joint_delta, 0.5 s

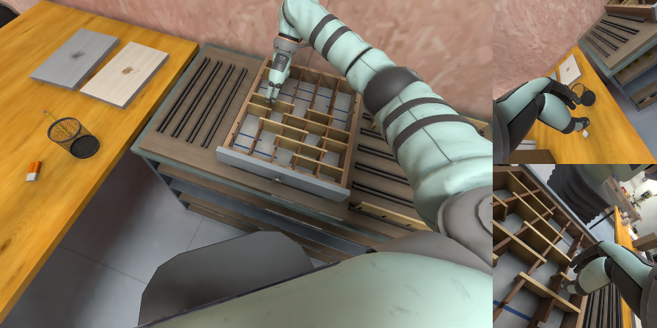R joints 65 39 -39 55 143 -137 -61, 536 -238 123, 5 -4 -100, -74 67 -6, 26, tips 13 22 105, 18 60 106, 4 59 106. L joints 26 120 -39 123 122 -27 -3, 404 391 228, 0 -1 -100, -90 43 0, 25, tips 13 -20 104, 18 -58 105, 3 -58 105. Torso joints 243. Base. Camera 125 -17 588, 42 -15 -89, -27 -96 4

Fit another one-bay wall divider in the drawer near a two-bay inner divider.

R281716647748450758638499t500500500i500498500m500500500 L499499501499499499501501t500500500i500500500m500500500 B500500500
